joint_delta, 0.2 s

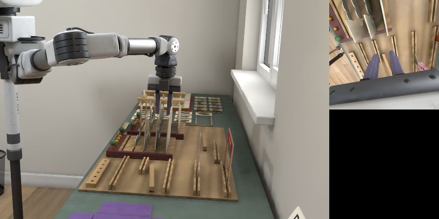R joints 53 106 -87 106 -73 89 -37, 715 10 198, -2 0 -100, 100 -1 -2, 25. Torso joints 605. Base. Camera 816 -1447 526, -6 97 -22, 100 7 3

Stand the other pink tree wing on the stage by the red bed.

R502488485415480508412500 B500500500
